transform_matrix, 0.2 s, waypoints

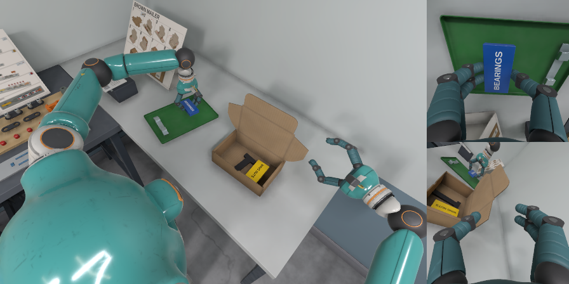R 559 -221 235, 28 95 -16, 64 -6 77, 60, tips 0 -39 146, 12 38 147, -12 38 147. L 524 335 65, 1 3 -100, -98 19 -1, 41, tips 0 29 145, 12 -29 146, -12 -29 147. Base. Camera 74 -247 759, 44 42 -80, 71 -71 2
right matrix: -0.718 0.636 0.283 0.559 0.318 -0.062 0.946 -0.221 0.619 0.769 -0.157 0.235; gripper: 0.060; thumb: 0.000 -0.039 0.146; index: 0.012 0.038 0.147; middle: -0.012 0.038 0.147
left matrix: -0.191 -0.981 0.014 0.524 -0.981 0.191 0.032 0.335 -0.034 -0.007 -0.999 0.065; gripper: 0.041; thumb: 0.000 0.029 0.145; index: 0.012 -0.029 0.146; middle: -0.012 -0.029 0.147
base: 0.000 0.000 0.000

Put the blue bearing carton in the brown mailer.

right matrix: -0.717 0.637 0.283 0.559 0.318 -0.062 0.946 -0.222 0.620 0.769 -0.158 0.234; gripper: 0.061
left matrix: -0.360 -0.933 0.019 0.521 -0.932 0.360 0.027 0.289 -0.033 -0.008 -0.999 0.092; gripper: 0.026; thumb: 0.000 0.016 0.141; index: 0.012 -0.019 0.144; middle: -0.012 -0.018 0.144
